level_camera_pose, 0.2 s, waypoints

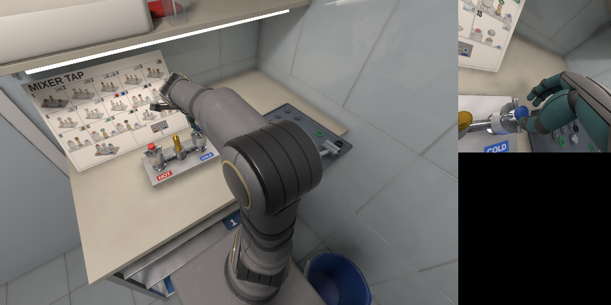R -104 447 502, 0 100 0, 21 0 98, 28, tips 12 19 105, 20 59 105, 6 59 106. Base. Head -34 50. Camera 592, 0 76 64, 100 0 0
R474612375500600500521500598028t500500500i500500500m500500500 B500500500 E500500

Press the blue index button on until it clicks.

R474612375499600500521500598017t500506500i500496500m500494500 E499500
